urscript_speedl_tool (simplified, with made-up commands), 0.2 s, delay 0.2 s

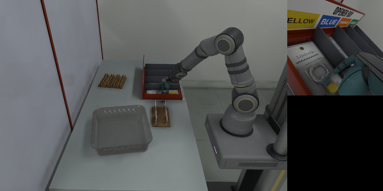R 127 703 1097, -12 99 -5, -26 2 96, 35, tips 13 7 105, 13 71 106, 5 38 52. Base. Camera 731, 0 55 83, 100 0 0

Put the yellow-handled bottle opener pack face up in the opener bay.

speedl(in_tool([-0.001, 0.001, 0.002, 0.00, 0.00, 0.00]), a=5)
rq_move(190)
set_thumb([-0.003, -0.055, 0.005])
set_index([-0.002, 0.053, 0.005])
set_middle([0.000, 0.000, 0.000])
set_base([0.000, 0.000, 0.00])
